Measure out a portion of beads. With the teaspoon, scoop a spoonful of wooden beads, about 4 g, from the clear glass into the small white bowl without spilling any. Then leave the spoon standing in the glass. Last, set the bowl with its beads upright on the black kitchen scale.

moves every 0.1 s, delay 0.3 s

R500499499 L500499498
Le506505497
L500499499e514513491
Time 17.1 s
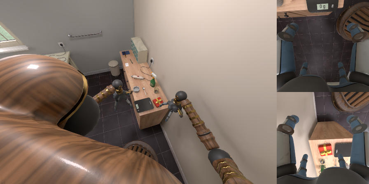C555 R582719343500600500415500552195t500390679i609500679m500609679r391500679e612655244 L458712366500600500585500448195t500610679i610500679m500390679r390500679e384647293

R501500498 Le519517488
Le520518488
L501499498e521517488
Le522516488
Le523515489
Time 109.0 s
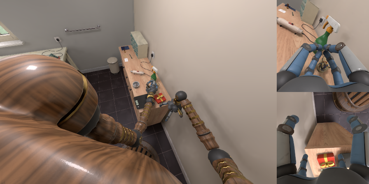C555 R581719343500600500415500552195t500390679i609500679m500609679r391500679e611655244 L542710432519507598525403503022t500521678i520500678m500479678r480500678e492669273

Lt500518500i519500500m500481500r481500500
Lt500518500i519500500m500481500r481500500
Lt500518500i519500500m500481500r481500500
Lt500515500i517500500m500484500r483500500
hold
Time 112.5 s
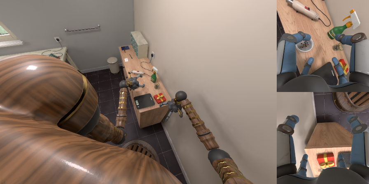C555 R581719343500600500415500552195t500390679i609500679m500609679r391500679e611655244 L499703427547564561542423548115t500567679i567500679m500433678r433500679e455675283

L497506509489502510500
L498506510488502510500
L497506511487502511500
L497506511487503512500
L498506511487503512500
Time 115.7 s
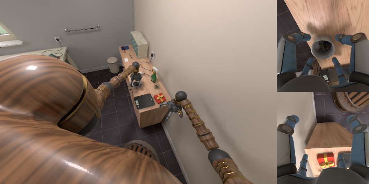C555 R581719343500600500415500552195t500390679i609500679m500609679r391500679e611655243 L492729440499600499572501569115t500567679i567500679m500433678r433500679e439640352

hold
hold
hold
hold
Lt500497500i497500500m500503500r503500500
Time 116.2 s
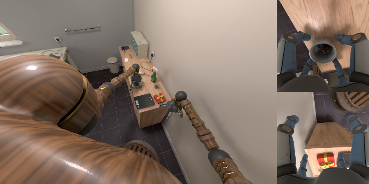C555 R581719343500600500415500552195t500390679i609500679m500609679r391500679e611655243 L492733440499600500572501569115t500567679i567500679m500433678r433500679e440640352

Lt500492500i492500500m500508500r508500500
Lt500488500i488500500m500512500r512500500
Lt500488500i488500500m500512500r512500500
Lt500489500i488500500m500511500r512500500
Lt500497499i496500499m500504499r504500499
Lt500494498i490500498m500509498r509500498
Lt500489496i485500495m500516495r516500495
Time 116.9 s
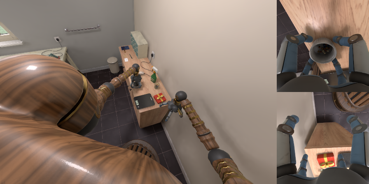C555 R581719343500600500415500552195t500390679i609500679m500609679r391500679e611655243 L492733440499600500572501569091t500554679i555500679m500444678r444500679e440640352

Lt500487496i481500494m500520494r520500494
hold
Li483499495m500518495
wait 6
L500495499
L500493499
L500489498
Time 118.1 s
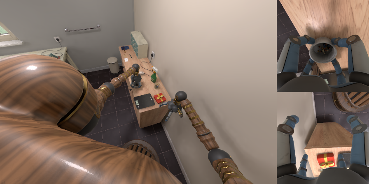C555 R581719343500600500415500552195t500390679i609500679m500609679r391500679e611655243 L492733440499600500572501569082t500550678i549501678m500449678r449500678e440640352

L500486497
L502482494
L505481489500499500500
L509483482500498500500
L513486475500497500500
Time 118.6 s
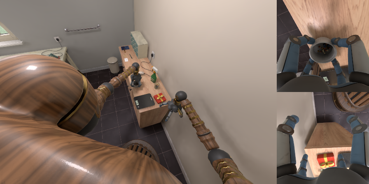C555 R581719343500600500415500552195t500390679i609500679m500609679r391500679e611655243 L492727439500600500572500569082t500550678i549501678m500449678r449500678e438640351

L516491468500496500500e501515484
L518496464499495500500e499513485
L519499461499495500500e496510488
L519499460500495500500e494507490
L520499459499495500500e494504492
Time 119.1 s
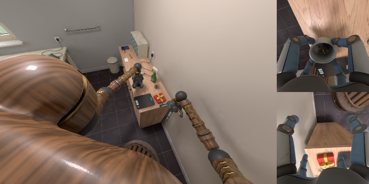C555 R581719343500600500415500552195t500390679i609500679m500609679r391500679e611655243 L500721425500600500567500574082t500550678i549501678m500449678r449500678e435648343

L520499459499495500500e493500497
L520500460499495500500m499518495e492498500
L519500460499495500500e495498501
L519499461499495500500e496497503
L518499463499496500500e499499501
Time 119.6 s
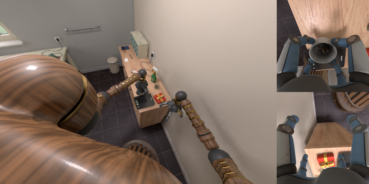C555 R581719343500600500415500552195t500390679i609500679m500609679r391500679e611655243 L511722403500600501560500580082t500550678i549501678m500449678r449500678e429651337

L515499468499497500500e503503497
L513499474499497500500e503501500
L509499482e501496506
L506499488500499500500e500495507
Le501497505
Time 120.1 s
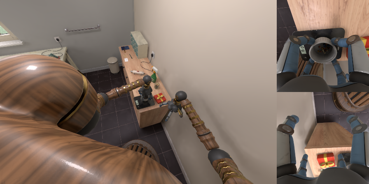C555 R581719343500600500415500552195t500390679i609500679m500609679r391500679e611655243 L520722385500600500553500585082t500550678i549500678m500449678r449500678e428651336

L500499498
L500498499499500500500
hold
hold
hold
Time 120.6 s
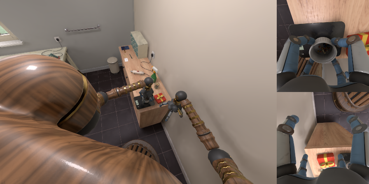C555 R581719343500600500415500552195t500390679i609500679m500609679r391500679e611655243 L522722382500600500552501585082t500550678i549500678m500449678r449500678e427650337

hold
L499499499
L499500499
hold
hold
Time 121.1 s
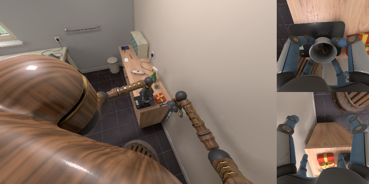C555 R581719343500600500415500552195t500390679i609500679m500609679r391500679e611655243 L521722382500600499552501585082t500550678i549500678m500449678r449500678e427650337

hold
hold
hold
hold
L500501499
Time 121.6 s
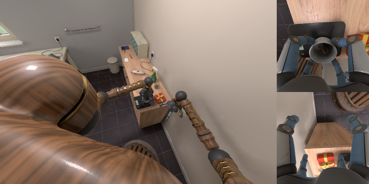C555 R581719343500600500415500552195t500390679i609500679m500609679r391500679e611655243 L521722382500600499552501585082t500550678i549500678m500449678r449500678e427650337

L500504499
L500507498
L500509498
L500509499
L500507499
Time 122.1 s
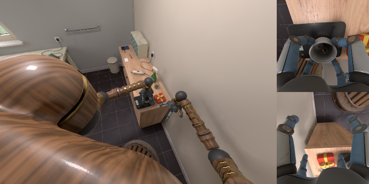C555 R581719343500600500415500552195t500390679i609500679m500609679r391500679e611655243 L521725382500600499552501585082t500550678i549500678m500449678r449500678e428651337

L500504498
L500501498
hold
hold
Lt500489497i485499495m499517495r517500495
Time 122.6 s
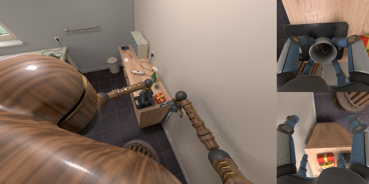C555 R581719343500600500415500552195t500390679i609500679m500609679r391500679e611655243 L521728382500600499552501585082t500550678i549500678m500449678r449500678e428651336

Lt500495499i493499498m499508498r508500498
Lt500501500i500500501m500500501r500500501
Li501500500m500499500r499500500
Lt500502500i501500500m500499500r499500500
Lt500502500i502500500m500498500r498500500
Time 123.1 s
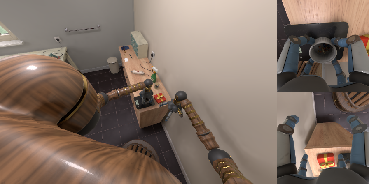C555 R581719343500600500415500552195t500390679i609500679m500609679r391500679e611655243 L521728382500600499552501585083t500551678i550500678m500448678r448500678e428651336

Lt500503500i503500500m500497500r497500500
Lt500509500i511500500m500490500r490500500
Lt500515500i516500500m500485500r485500500
Li515500500r487500500
Lt500508501m500492501
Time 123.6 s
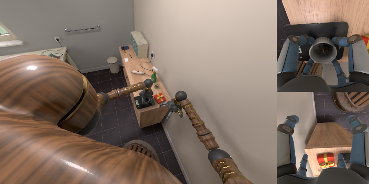C555 R581719343500600500415500552195t500390679i609500679m500609679r391500679e611655243 L521728382500600499552501585093t500556678i554500678m500444678r444500678e428651336

hold
hold
Lt500501500m500499500
hold
hold
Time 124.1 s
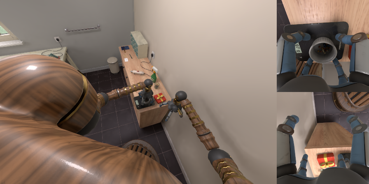C555 R581719343500600500415500552195t500390679i609500679m500609679r391500679e611655243 L521728382500600499552501585119t500569679i569500678m500431679r431500678e428651336

hold
L500497499
L500493499
L500487499
L500481499
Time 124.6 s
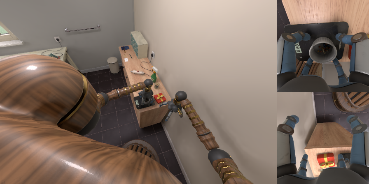C555 R581719343500600500415500552195t500390679i609500679m500609679r391500679e611655243 L521728382500600499552501585120t500570679i569500678m500430679r431500678e428651336

L499475499
L496471500
L491470501e487482517
L484470503e482479517
L475469505
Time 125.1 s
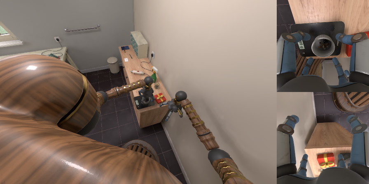C555 R581719343500600500415500552195t500390679i609500679m500609679r391500679e611655243 L521717382500600500552500585120t500570679i569500678m500430679r431500678e426649339

L468470506e474484504
L465470507e468474510
L463471508e468473509
L465473508
L470476506
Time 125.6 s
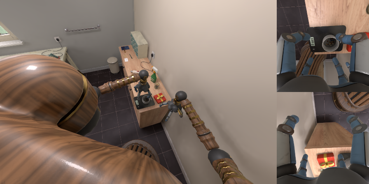C555 R581719343500600500415500552195t500390679i609500679m500609679r391500679e611655243 L506700386500600500552500585120t500570679i569500678m500430679r431500678e411637344

L478481504
L485487502e489486504
L492493501e493487506
hold
L500499499
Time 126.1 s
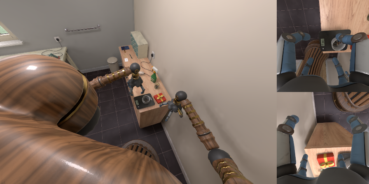C555 R581719343500600500415500552195t500390679i609500679m500609679r391500679e611655243 L492689389500600500552500585120t500570679i569500678m500430679r431500678e399629344

hold
hold
hold
hold
hold
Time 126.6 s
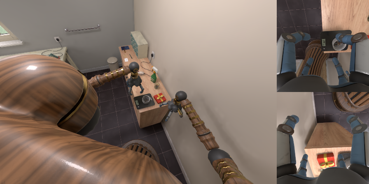C555 R581719343500600500415500552195t500390679i609500679m500609679r391500679e611655243 L491689389500600499552501585120t500570679i569500678m500430679r431500678e398627344

hold
hold
hold
hold
hold
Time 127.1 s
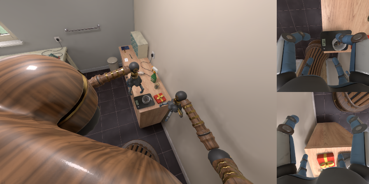C555 R581719343500600500415500552195t500390679i609500679m500609679r391500679e611655243 L491689389500600499552501585120t500570679i569500678m500430679r431500678e398627344

done
